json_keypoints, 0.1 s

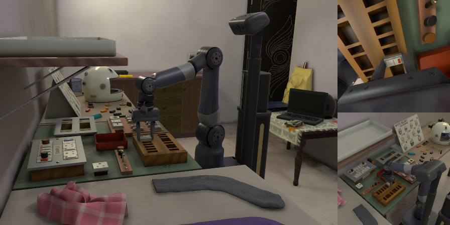R 395 98 38, 1 0 -100, 100 3 1, 47. Base. Camera 614 1330 462, -24 -94 -25, -97 25 1
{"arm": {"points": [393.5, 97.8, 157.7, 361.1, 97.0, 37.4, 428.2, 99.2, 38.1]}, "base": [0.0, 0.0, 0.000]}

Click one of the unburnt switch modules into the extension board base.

{"arm": {"points": [393.7, 98.1, 152.1, 364.6, 96.9, 32.2, 422.2, 98.8, 32.1]}, "base": [-0.1, 0.1, 0.000]}
